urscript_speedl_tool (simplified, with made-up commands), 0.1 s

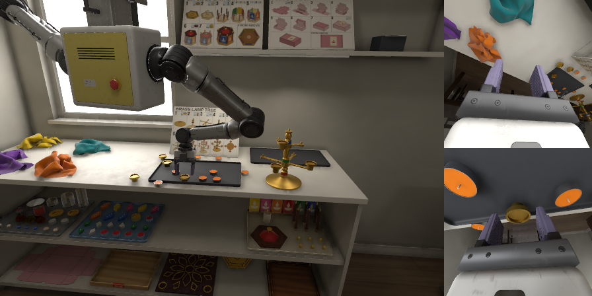R -170 520 1073, -2 97 -25, 100 0 -7, 62. L -737 188 1406, 0 100 0, 95 0 31, 52. Base. Camera 570, 0 35 94, 100 -1 0

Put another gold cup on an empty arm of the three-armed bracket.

right: speedl(in_tool([0.011, -0.001, 0.050, 0.00, 0.00, 0.00]), a=5)
right: rq_move(86)
left: speedl(in_tool([0.000, 0.000, 0.000, 0.00, 0.00, 0.00]), a=5)
left: rq_move(113)
set_base([0.000, 0.000, 0.00])
